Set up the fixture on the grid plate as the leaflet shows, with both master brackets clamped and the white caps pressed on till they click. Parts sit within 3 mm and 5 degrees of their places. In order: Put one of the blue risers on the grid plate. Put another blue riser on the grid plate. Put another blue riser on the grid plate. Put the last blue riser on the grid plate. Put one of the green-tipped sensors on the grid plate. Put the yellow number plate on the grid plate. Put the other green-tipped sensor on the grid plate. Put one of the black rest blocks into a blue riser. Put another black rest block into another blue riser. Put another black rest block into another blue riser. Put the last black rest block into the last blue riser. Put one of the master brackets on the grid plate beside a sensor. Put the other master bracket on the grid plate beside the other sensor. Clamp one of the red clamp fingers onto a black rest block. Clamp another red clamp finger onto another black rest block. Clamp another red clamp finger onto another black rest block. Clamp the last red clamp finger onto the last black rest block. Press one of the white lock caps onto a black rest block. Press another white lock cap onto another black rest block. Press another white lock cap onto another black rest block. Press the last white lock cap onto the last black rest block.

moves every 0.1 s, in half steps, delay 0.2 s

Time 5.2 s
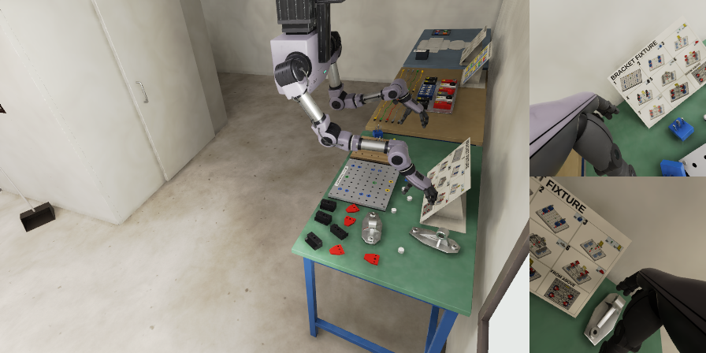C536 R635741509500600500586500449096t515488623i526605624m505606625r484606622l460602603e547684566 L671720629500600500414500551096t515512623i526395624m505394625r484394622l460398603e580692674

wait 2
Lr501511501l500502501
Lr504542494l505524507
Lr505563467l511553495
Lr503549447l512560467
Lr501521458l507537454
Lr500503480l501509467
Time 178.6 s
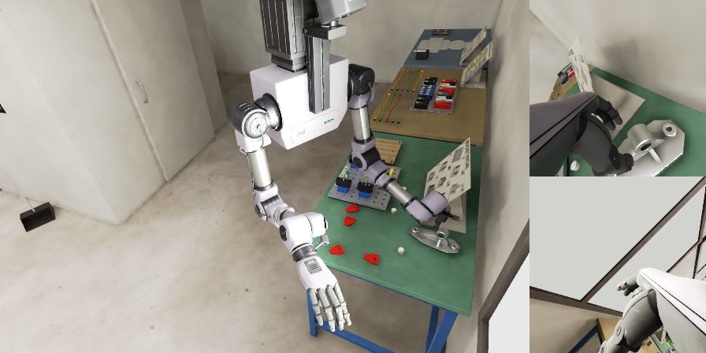C536 R511686354509584446536447423096t515488623i526605624m505606625r484606622l460602603e473694465 L651764484500600500431500428048t515485624i523421625m505422625r489460566l473462559e579693524

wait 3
L501500502
hold
L501500502
hold
hold
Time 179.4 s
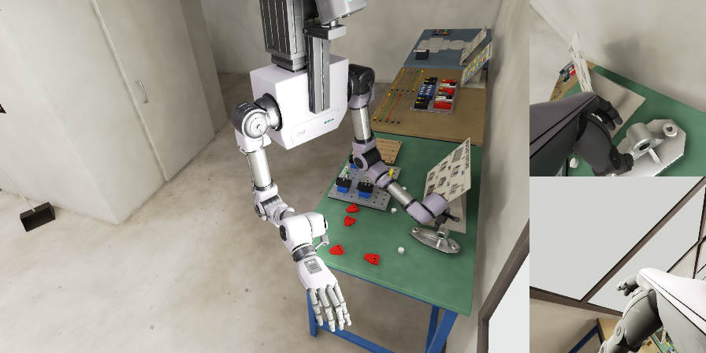C536 R511686354509584446536447423096t515488623i526605624m505606625r484606622l460602603e473694465 L651765485500600500432500427048t515485624i523421625m505422625r489460566l473462559e579693523

hold
L500524500
L500546502
L498552501
L500546500
L500542498
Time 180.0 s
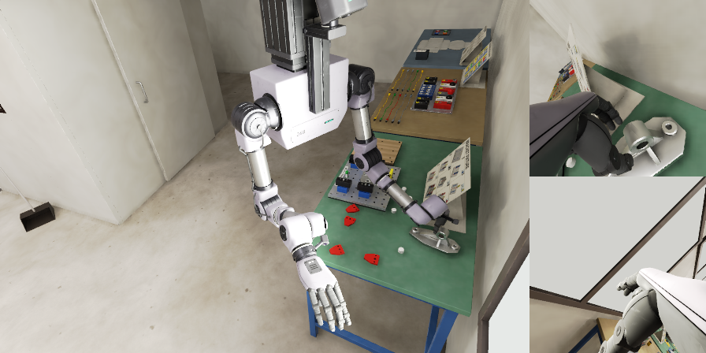C536 R511686353509584446536447423096t515488623i526605624m505606625r484606622l460602603e473694465 L651770485500600500432500427048t515485624i523421625m505422625r489460566l473462559e580693522

L500538500
L498538500
L498534500
L500522500
hold
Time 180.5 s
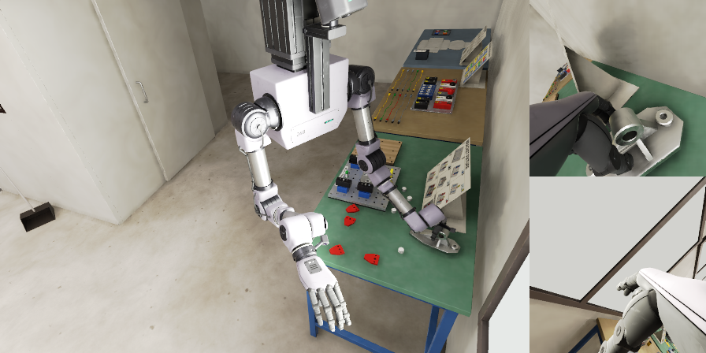C536 R511686354509584446536447423096t515488623i526605624m505606625r484606622l460602603e473694465 L651781485500600500432500427048t515485624i523421625m505422625r489460566l473462559e582692516

hold
hold
Lt500498500i500501500m500502500
Lt500495500i500505500m500505500
Lt500495500m500505500
Lt500495500i500505500m500505500
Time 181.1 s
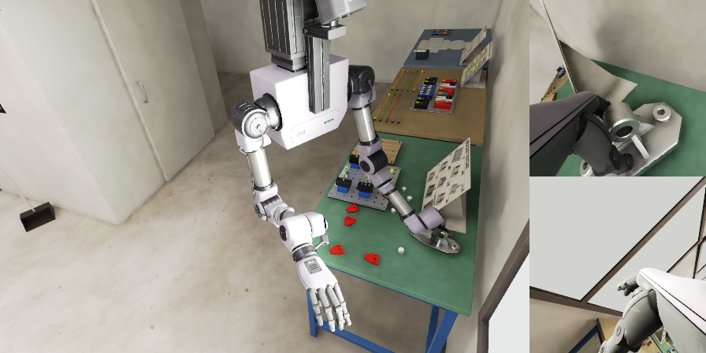C536 R511686353509584446536447423096t515488623i526605624m505606625r484606622l460602603e473694465 L651784485500600500432500427048t515485624i523422625m505422625r489460566l473462559e583691514

Lt500496500i500504500m500505500
Lt500496500i500504500m500505500
Lt500496500i500504500m500505500
Lt500496500i500504500m500505500
Lt500496500i500504500m500505500
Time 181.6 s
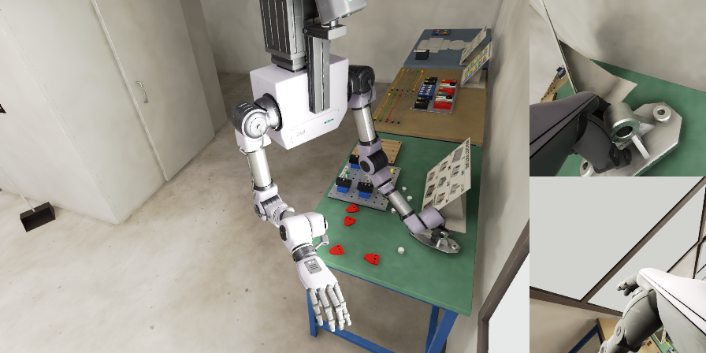C536 R511686353509584446536447423096t515488623i526605624m505606625r484606622l460602603e473694465 L651784485500600500432500427033t515478624i523429625m505431625r489460566l473462559e583691514

Lt500496500i500504500m500505500
Lt500496500i500504500m500505500
Lt500496500i500504500m500505500
Lt500496500i500504500m500501500
Lt500496500i500504500m500500499
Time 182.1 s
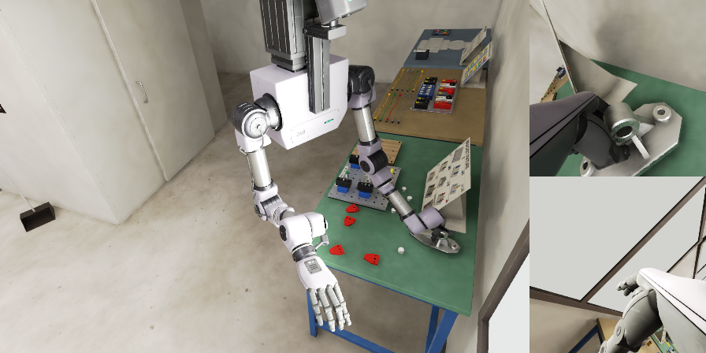C536 R511686353509584446536447423096t515488623i526605624m505606625r484606622l460602603e473694465 L651784485500600500432500427020t515472624i522435625m505438626r489460566l473462559e583691514

Lt499500500i500504500
Lt500493498i500503499m500505498
Lt502478492i499510496m500513495r500500497l500500498
Lt504465484i499517493m500518492
Lt505462481i498519492m500520490r500500497l500500497
Lr500500497
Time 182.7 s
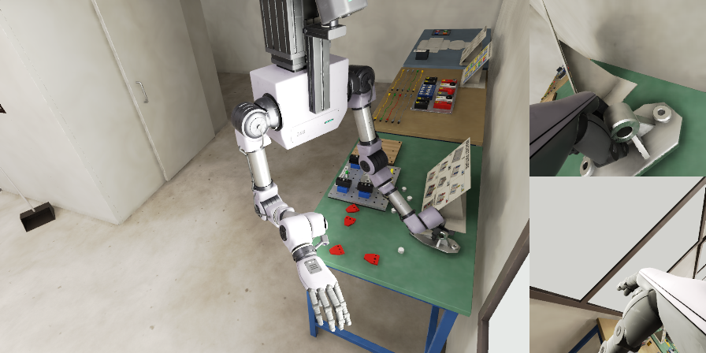C536 R511686353509584446536447423096t515488623i526605624m505606625r484606622l460602603e473694465 L651784485500600500432500427014t515468624i522439625m505440625r489460566l473462559e583691514

L500500500500500502500l500500498
Lr500500497l500500498
Lt506464482r500500497l500500498
L500496500
L500484500r500499497l500499498
